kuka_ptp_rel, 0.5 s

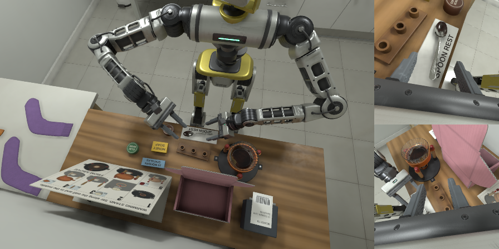R joints 70 65 -68 119 -78 47 -23, 438 -120 248, 29 73 -61, 93 -37 0, 42. L joints 51 42 -90 117 -129 33 2, 339 -20 44, 16 -73 -66, -98 -22 0, 70. Torso joints 452. Base. Camera 675 0 889, -38 -14 -91, -21 98 -6

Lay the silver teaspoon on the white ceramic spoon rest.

R: PTP_REL {A1 -0.03, A2 -0.05, A3 -0.05, A4 0.00, A5 -0.10, A6 -0.04, A7 0.05}
L: PTP_REL {A1 15.32, A2 -5.89, A3 3.64, A4 6.63, A5 12.28, A6 26.02, A7 9.17}
